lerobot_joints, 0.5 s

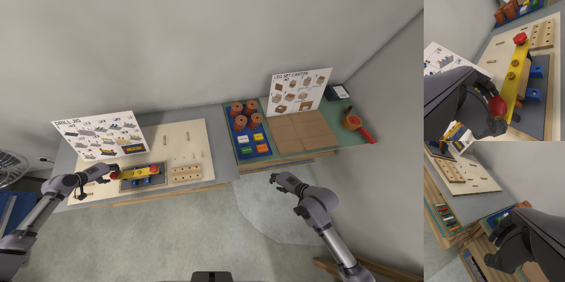R joints -34 41 129 41 -52 -13, 310 -319 188, 0 0 -100, 82 57 0, 22, tips 15 29 124, 22 66 126, 5 65 125, -11 40 66, -27 38 60. L joints -21 62 91 91 -42 -51, 361 533 153, -1 1 -100, -82 57 1, 46, tips 15 -16 124, 23 -77 125, 5 -77 125, -11 -40 65, -27 -38 59. Torso joints 638. Base. Head 0 66. Camera 220 0 928, 41 0 -91, 0 -100 0
{"right_j1.pos": -33.6, "right_j2.pos": 40.7, "right_j3.pos": 129.3, "right_j4.pos": 41.0, "right_j5.pos": -52.1, "right_j6.pos": -13.5, "right_grip.pos": 23, "right_thumb_x.pos": 14.9, "right_thumb_y.pos": 28.7, "right_thumb_z.pos": 124.1, "right_index_x.pos": 22.1, "right_index_y.pos": 65.9, "right_index_z.pos": 125.5, "right_middle_x.pos": 5.0, "right_middle_y.pos": 65.1, "right_middle_z.pos": 125.3, "right_ring_x.pos": -11.3, "right_ring_y.pos": 40.3, "right_ring_z.pos": 66.1, "right_little_x.pos": -27.1, "right_little_y.pos": 37.7, "right_little_z.pos": 59.5, "left_j1.pos": -20.9, "left_j2.pos": 62.1, "left_j3.pos": 91.1, "left_j4.pos": 91.0, "left_j5.pos": -42.2, "left_j6.pos": -50.8, "left_grip.pos": 47, "left_thumb_x.pos": 14.9, "left_thumb_y.pos": -16.5, "left_thumb_z.pos": 123.9, "left_index_x.pos": 23.2, "left_index_y.pos": -76.9, "left_index_z.pos": 125.4, "left_middle_x.pos": 5.0, "left_middle_y.pos": -77.2, "left_middle_z.pos": 125.1, "left_ring_x.pos": -11.3, "left_ring_y.pos": -40.4, "left_ring_z.pos": 65.4, "left_little_x.pos": -27.1, "left_little_y.pos": -37.6, "left_little_z.pos": 59.1, "t1.pos": 637.6, "forward.pos": 0.0, "left.pos": 0.0, "turn_left.pos": 0.0, "pan.pos": 0.0, "tilt.pos": 65.8}

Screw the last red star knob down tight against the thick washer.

{"right_j1.pos": -33.6, "right_j2.pos": 40.7, "right_j3.pos": 129.3, "right_j4.pos": 40.9, "right_j5.pos": -52.2, "right_j6.pos": -13.5, "right_grip.pos": 22, "right_thumb_x.pos": 15.0, "right_thumb_y.pos": 29.4, "right_thumb_z.pos": 124.1, "right_index_x.pos": 22.6, "right_index_y.pos": 66.7, "right_index_z.pos": 125.3, "right_middle_x.pos": 5.0, "right_middle_y.pos": 65.0, "right_middle_z.pos": 125.1, "right_ring_x.pos": -11.4, "right_ring_y.pos": 40.3, "right_ring_z.pos": 65.8, "right_little_x.pos": -27.3, "right_little_y.pos": 37.5, "right_little_z.pos": 58.9, "left_j1.pos": -30.0, "left_j2.pos": 54.4, "left_j3.pos": 100.9, "left_j4.pos": 33.5, "left_j5.pos": -31.9, "left_j6.pos": 26.0, "left_grip.pos": 47, "left_thumb_x.pos": 14.4, "left_thumb_y.pos": -15.9, "left_thumb_z.pos": 123.8, "left_index_x.pos": 23.6, "left_index_y.pos": -77.1, "left_index_z.pos": 125.3, "left_middle_x.pos": 5.0, "left_middle_y.pos": -76.6, "left_middle_z.pos": 125.0, "left_ring_x.pos": -11.4, "left_ring_y.pos": -40.1, "left_ring_z.pos": 66.1, "left_little_x.pos": -27.3, "left_little_y.pos": -37.6, "left_little_z.pos": 59.1, "t1.pos": 637.6, "forward.pos": 0.0, "left.pos": 0.1, "turn_left.pos": 0.0, "pan.pos": 0.0, "tilt.pos": 65.9}
